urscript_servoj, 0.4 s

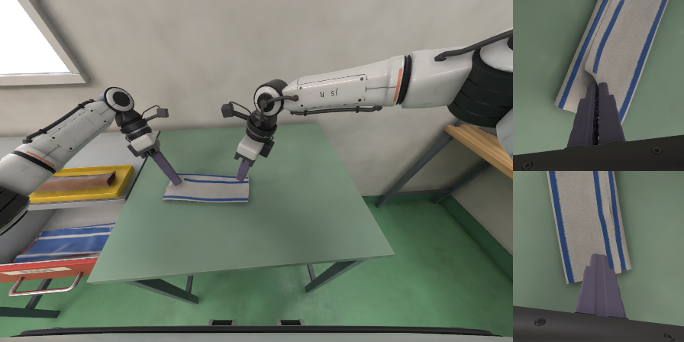R joints 105 11 -114 82 -63 56 -9, 490 47 910, 0 31 -95, 94 -33 -11, 0. L joints 66 41 -57 65 93 -104 -35, 500 262 876, -26 -36 -89, -78 -46 42, 3. Torso joints 347. Base. Head 0 48. Camera 149 0 1314, 67 0 -74, 0 -100 0
servoj([1.8323, 0.1982, -1.9932, 1.4322, -1.0921, 0.9710, -0.1554]) # right
rq_move(255) # right
servoj([1.1476, 0.7116, -0.9966, 1.1425, 1.6175, -1.8143, -0.6050]) # left
rq_move(250) # left
set_torso([0.347])
set_base([0.000, 0.000, 0.0000])
set_head([-0.0009, 0.8391])

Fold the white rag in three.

servoj([1.9500, 0.2197, -2.0868, 1.6865, -1.2917, 0.7835, 0.0978]) # right
rq_move(252) # right
servoj([1.1481, 0.7110, -0.9972, 1.1423, 1.6164, -1.8141, -0.6038]) # left
rq_move(251) # left
set_base([0.000, 0.000, -0.0001])
